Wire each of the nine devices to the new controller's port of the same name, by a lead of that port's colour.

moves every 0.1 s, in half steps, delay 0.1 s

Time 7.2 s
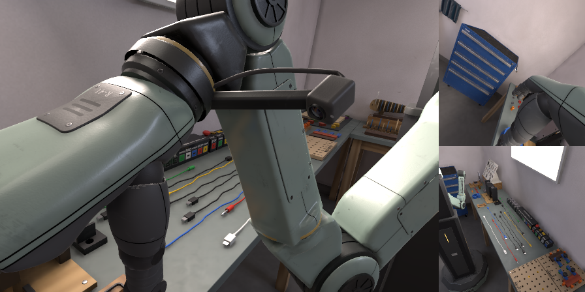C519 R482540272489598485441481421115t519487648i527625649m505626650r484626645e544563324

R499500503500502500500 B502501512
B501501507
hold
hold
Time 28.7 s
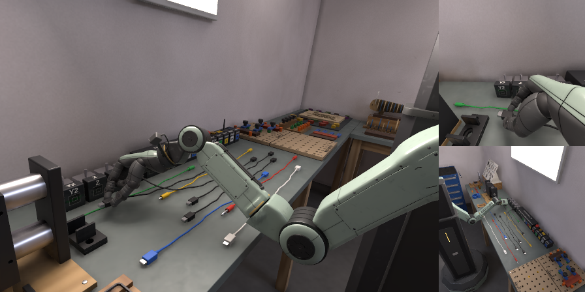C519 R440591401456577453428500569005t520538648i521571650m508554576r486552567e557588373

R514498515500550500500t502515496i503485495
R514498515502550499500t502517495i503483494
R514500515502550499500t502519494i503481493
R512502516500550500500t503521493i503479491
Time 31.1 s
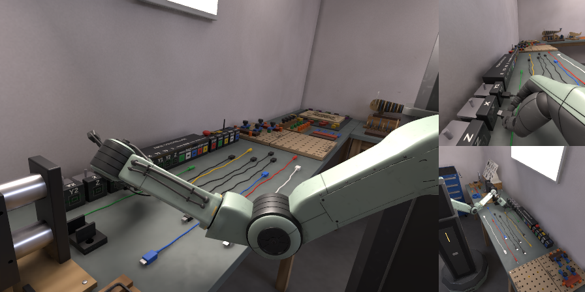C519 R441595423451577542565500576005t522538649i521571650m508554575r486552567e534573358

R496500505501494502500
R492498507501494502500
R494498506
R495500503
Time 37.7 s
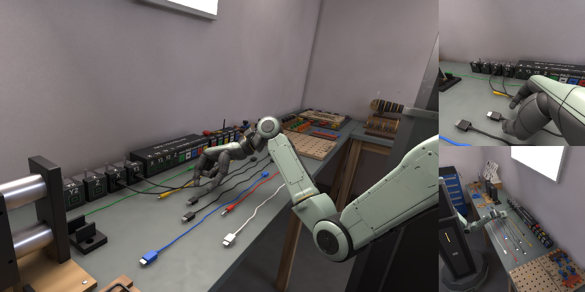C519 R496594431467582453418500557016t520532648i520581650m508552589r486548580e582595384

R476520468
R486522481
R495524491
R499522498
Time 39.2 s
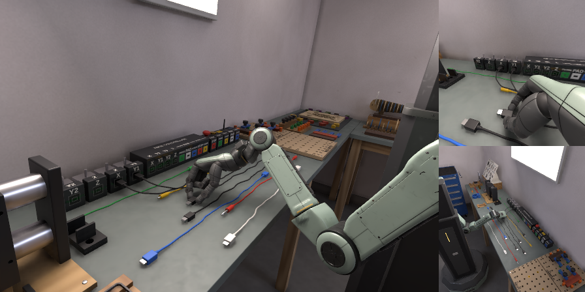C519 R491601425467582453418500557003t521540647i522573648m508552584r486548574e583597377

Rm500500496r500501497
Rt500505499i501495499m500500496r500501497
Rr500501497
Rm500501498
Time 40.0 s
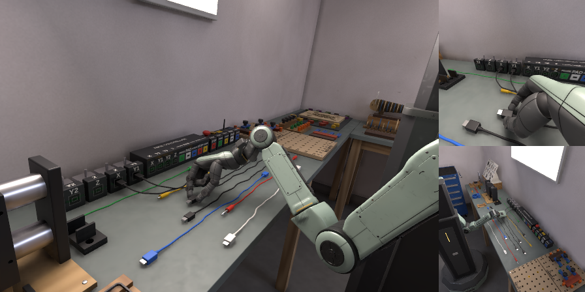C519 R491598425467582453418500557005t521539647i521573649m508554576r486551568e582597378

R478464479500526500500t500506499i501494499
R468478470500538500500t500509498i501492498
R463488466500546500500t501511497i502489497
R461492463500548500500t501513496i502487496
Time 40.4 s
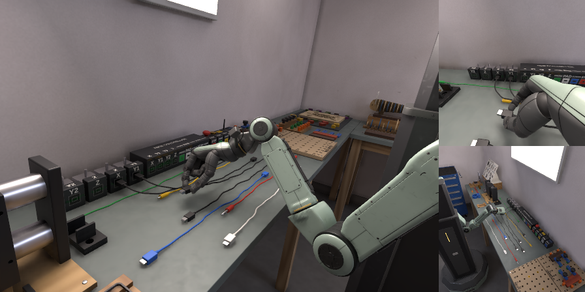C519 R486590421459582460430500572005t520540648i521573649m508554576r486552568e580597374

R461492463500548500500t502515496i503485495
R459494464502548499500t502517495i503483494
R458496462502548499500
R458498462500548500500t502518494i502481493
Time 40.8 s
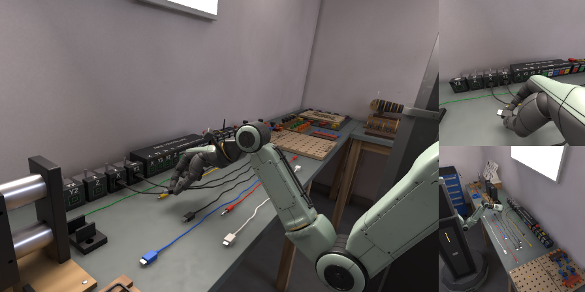C519 R477588414448582478461500592004t520540648i522573649m508554576r486552568e577599364

R457498463500548500500
R457500463500548500500
R457502463500548500500
R457502463500548500500
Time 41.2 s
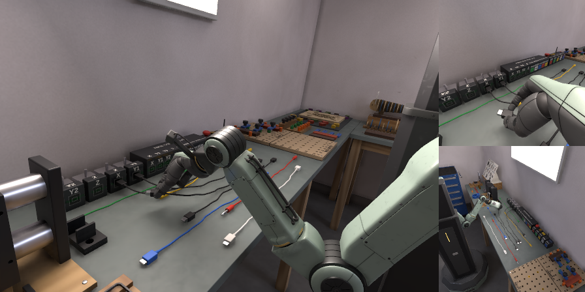C519 R467588406443582498498500600003t520541648i521573649m508554576r486552568e568597357

R455502464502548499500
R455506464502548499500
R455508464500546500500
R458510465500544500500
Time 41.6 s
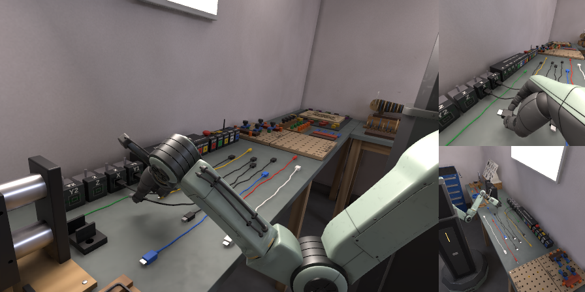C519 R458589399446582520534500594003t520541648i521573649m508554576r486552568e553590350

R460510468500542500500
R465510472498538501500
R468510475497536499500
R473516479499530498500
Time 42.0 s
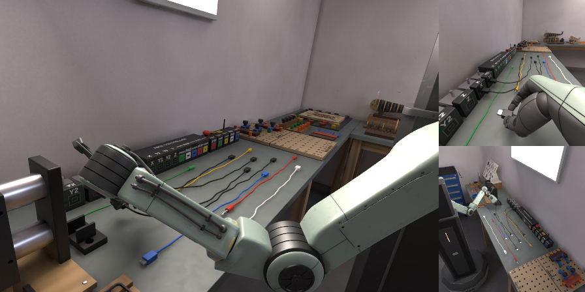C519 R449591393455582536563500578003t520541648i521573649m508554576r486552568e538579345

R479524485500520500500
R488532491498510501500
R496536498t503515495i503484495r500500499
R500530500t503513496i502486496
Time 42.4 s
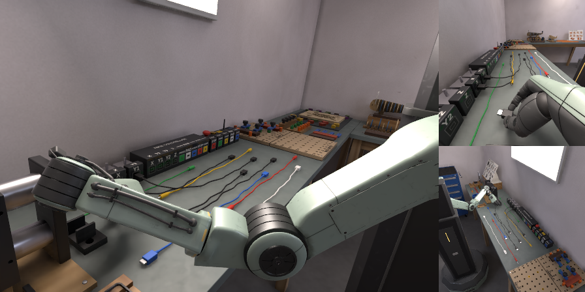C519 R444596390462582544575500566003t520541648i521573649m508554576r486552568e529570343

R500516500500500500500t502507498i501492498m500501499
Rt502506499i501493498
Rt501506499
Rm500500501
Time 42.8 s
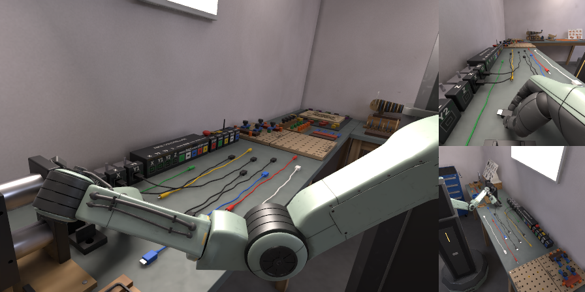C519 R444600390462582544575500566005t521540648i521573649m508555575r486552567e530570343

Rt501508498
Rt500504499i500496499m500499500
R502498499t500499500i499500500m500500499
Ri500501500
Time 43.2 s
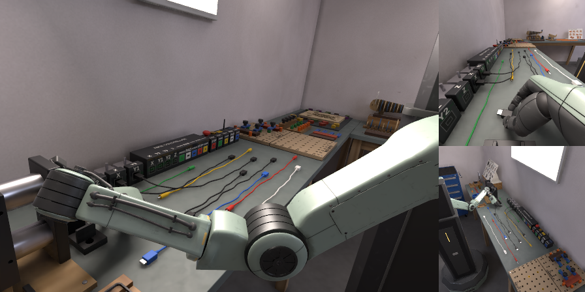C519 R444600390462582543575500566005t521539648i521573650m509554575r486552567e530570343

R500496500t500499500
R505482497502500503500i500501500
R512460493506500510500t501498500i500502500
R513434490512488504500t501495500i500504500
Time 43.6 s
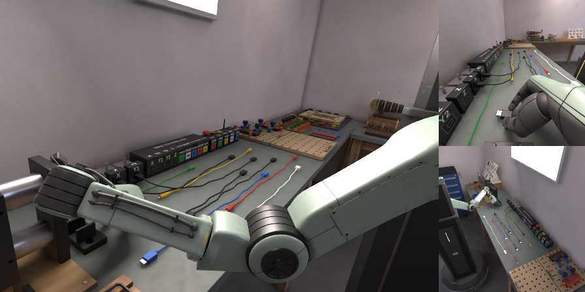C519 R445597389460580544575501566008t521537648i521575650m509554575r486552567e530571343

R509412495517472490500t500496500m500500501r500500501
R501412497521462480500t499497500i499503500m500499506r500498505
R497426499525454475500t499498500m500498510r500498506
R498450501529450475500m500498509r500499506
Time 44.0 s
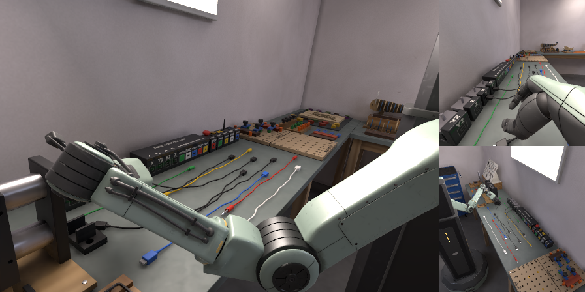C519 R446579388456578545557486581014t521533648i521579650m509553579r486551570e534575340

R501480502531448479500t499499500i500501500m500498505r500499506
R502498499534444482500m499499504r500499506
R502502499534444482500m499500503r500499504
R501502502534444482500r500499502
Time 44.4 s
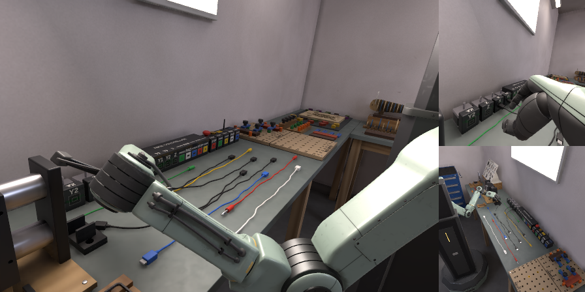C519 R446574388451576544517459590015t520532648i520581650m508551587r486549578e546585340

R501502502534444482500m500501502
R501504502534442482500r500500501
R501502502532442483500
R501502502530446484500m500501501
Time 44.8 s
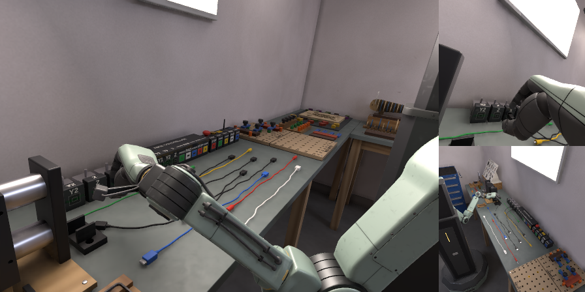C519 R446575388445573540473439574015t520532648i520581650m508552589r486548580e562595344

R501502502528452485500
R499502503526454484500
R499502503522456486500
R499500503522460489500
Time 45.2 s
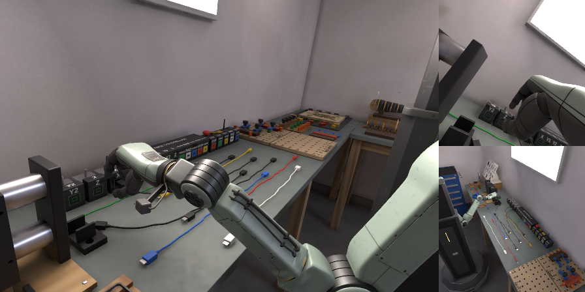C519 R446575388441573534442432545016t520532648i520581650m508552590r486549580e571599349

R499502503522460489500
R498508501521460488500
R498510501522460486500
R499514503522458486500
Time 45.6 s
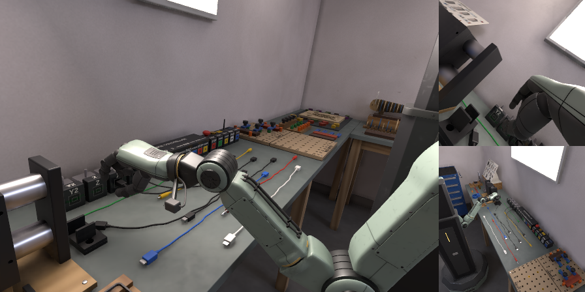C519 R445575388438574528427433513016t520532648i520581650m508553590r486549580e574600353

R499518503521458485500
R498520501523456484500
R498520501525452483500
R498522501526448482500
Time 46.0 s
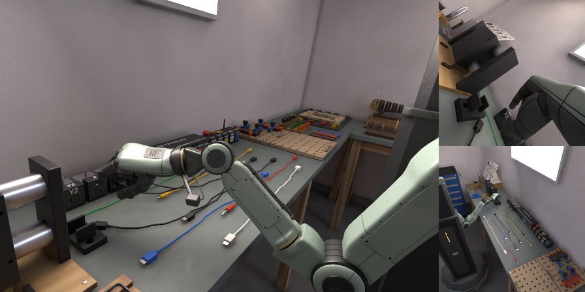C519 R445579388439576522421444476016t520532648i520581650m508553590r486549580e571598359

R498524501528446481500
R497524502530444480500
R497524502530444480500
R498524501530444480500
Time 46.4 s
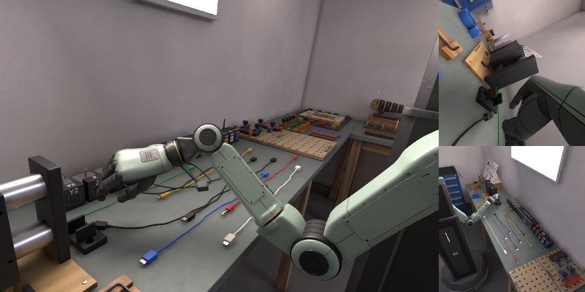C519 R445585388443581515436468430016t520532648i520581650m508553590r486549580e560590370

R498526501531444479500
R497524499531444479500
R497518499526454482500
R497514499519466486500
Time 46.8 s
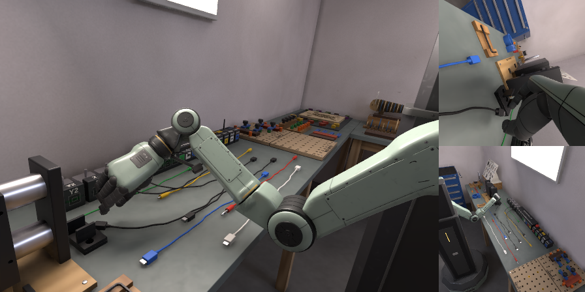C519 R445590388449585512464492407016t520532648i520581650m508553590r486549580e550582375

R500508500511480491500
hold
R500500500500498500500
hold
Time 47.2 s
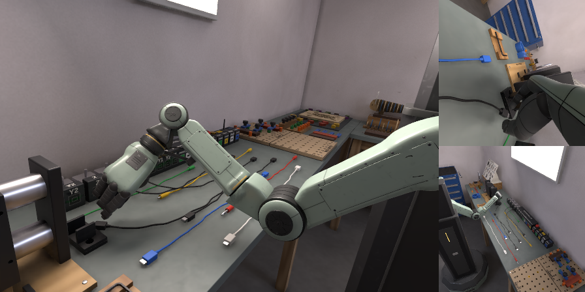C519 R445592388451587512476500403016t520532648i520581650m508553590r486549580e544577377

hold
R499498498500494500500
R497498495500484500500
R494500494500476500500
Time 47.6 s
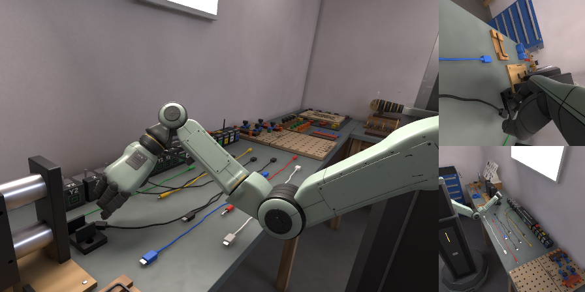C519 R444592388451586510480500402016t520532648i520581650m508553590r486549580e544577377

R492504491499472498500
R488506491500474500500
R486512492500478500500
R488522496500486500500
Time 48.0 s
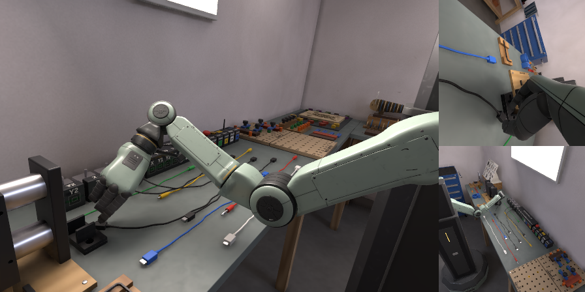C519 R442593385450586500500500400016t520532648i520581650m508553590r486549580e539571379

R487530498
R493532500
R497526499
R501518497
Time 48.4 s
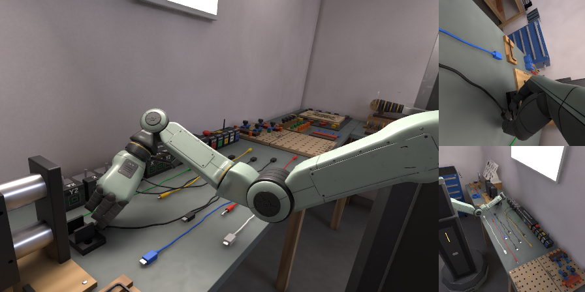C519 R440599385450586498504500400015t520532648i521579649m508553590r486549580e537569380

Ri499502501
R500502500i499502501
hold
Rt500501500i500500501
Rt500504500i500496500
Rt500504500i501494500
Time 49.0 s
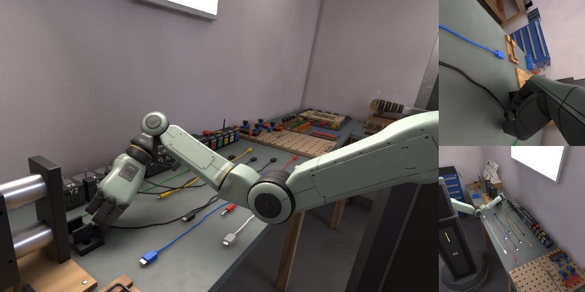C519 R440600385450586498504500400015t519532648i520580650m508553590r486549580e537569380

Rt500504500i501493499
Rt500504500i501493499
Ri501493500
Rt500504500
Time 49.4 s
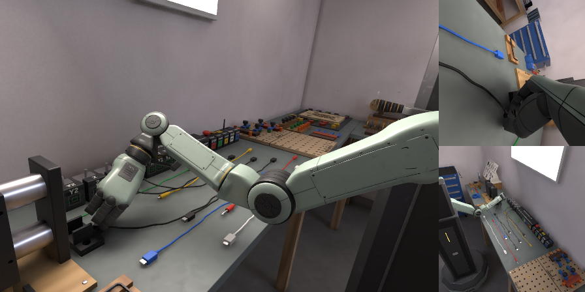C519 R440600385450586497504499400007t520537648i521575650m508553590r486549580e537569379

Rt500502500i501496499
Rt501510497i502488496m500500497r500500497
Rt502518494i504481493m500499496r500500496
Rt502520493i504479492m500500496
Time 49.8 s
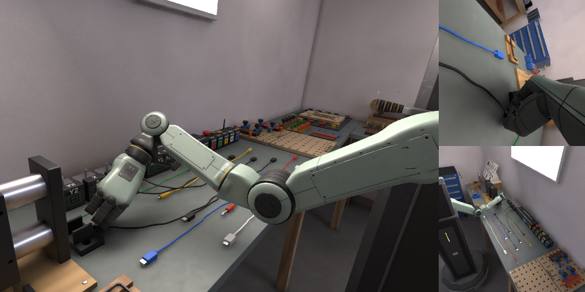C519 R440600385450586497504499400005t520539649i521573651m508553589r486549579e537569380

Rt502521493i504477491m500500496r500500497
Rm500500496r500500497
Rm500500496r500500497
Rm500500496r500501497
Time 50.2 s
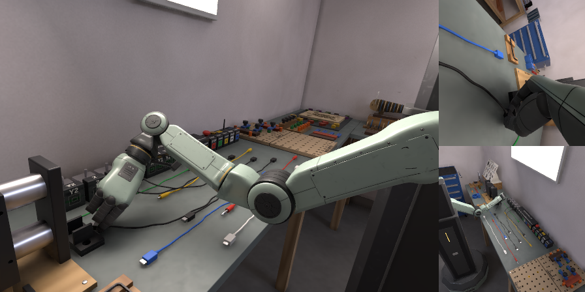C519 R440600385449586497504499400003t519540648i522572650m508553583r486549574e537569380

R501500502
R501480502m500500496r500501497
R497456502502504499500
R490452506502514499500t503514496i502484495m500501497r500501497
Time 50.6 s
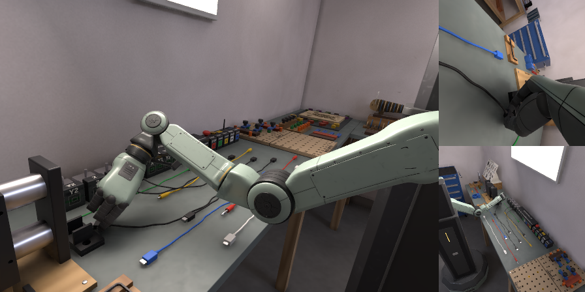C519 R440598385450586498504500400003t519540648i522572650m508553579r486550571e537569380

R482464513500528500500t502509498i500490497m500501498
R474480518500540500500r500501498
R470492520500546500500t502510497i501488496r500501499
R471500518500548500500t502513496i502486495
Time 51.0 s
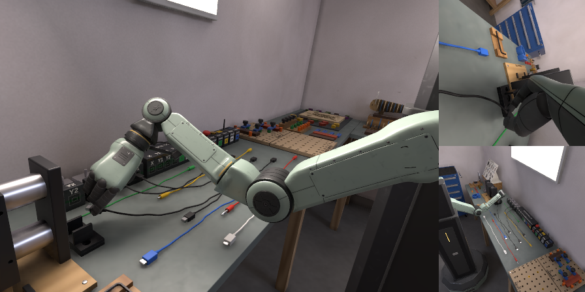C519 R436591388451587508484500401005t519539649i521572650m508554576r486551568e537569379

R472502519501542502500t503515496i503484495
R469506521501526502500t503518495i503483494
R465512524501510502500t503520494i503481493
R466516525t503522493i503479492
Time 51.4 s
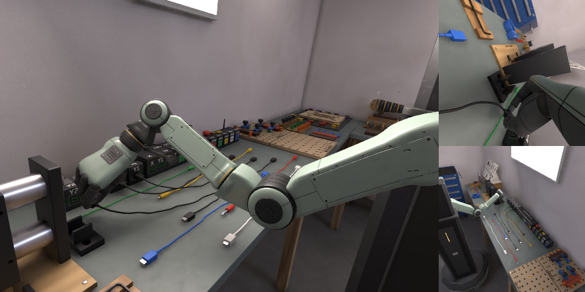C519 R430591393456587522456500410004t520539649i522571650m508554576r486552567e537570377

R470516520
R483508510
hold
Rt503518494i503482493
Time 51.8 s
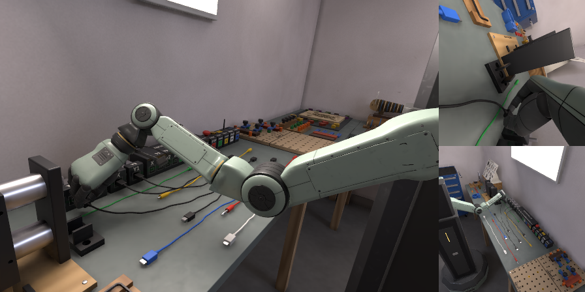C519 R423594398456587522455500410004t520540649i521571650m508554576r486552567e533565379

Rt503512496i502488496
R498500501500502500500t502509497i501490497
R496502500500506500500
R492502498500508500500
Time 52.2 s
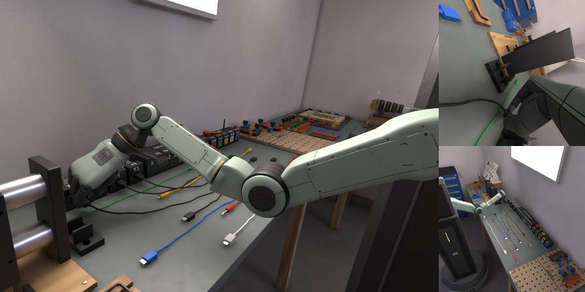C519 R423594398456587523455500411005t520539648i521572650m508554576r486552567e533565379

R495502496500506500500
R499500498
hold
hold
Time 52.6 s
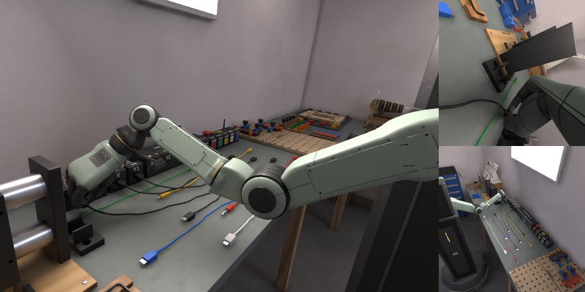C519 R422595397457587525451500413005t520539648i521572650m508554576r486552567e533565378

R497498499
R493496500
R491498501
R493500504
R496500505
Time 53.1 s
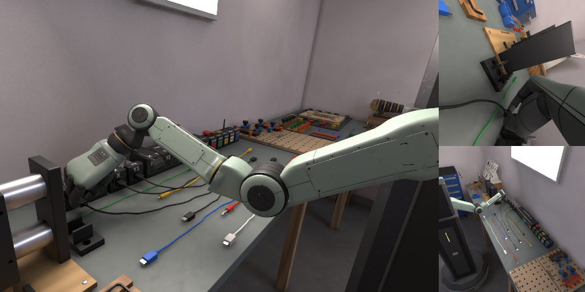C519 R421594398457587525451500413005t520539648i521572650m508554576r486552567e532564378

R499498505
R500500507t501512497i502488496
R500502507t501515496i502486495
R499502505t502517495i503484494
